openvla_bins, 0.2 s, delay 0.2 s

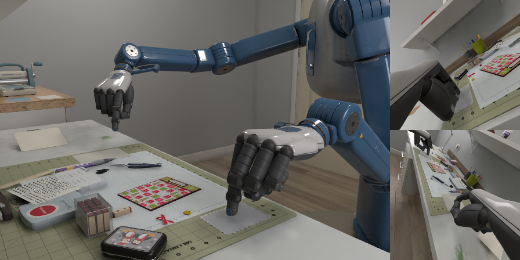R -251 -15 1112, -2 100 7, -16 7 -98, 0, tips 47 110 134, 41 156 172, 7 57 91, -14 53 83, -31 53 77. L 71 134 580, -46 88 -14, 67 45 59, 0, tips 30 -63 114, 24 -68 177, 9 -61 105, -14 -57 94, -32 -55 85. Camera 284, -1 -98 -22

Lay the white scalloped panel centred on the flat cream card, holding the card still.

128 128 128 128 128 128 0 128 128 128 128 128 128 128 128 128 128 128 128 128 128 128 128 131 128 128 128 128 0 128 128 128 128 128 128 128 128 128 128 128 128 128 128 128
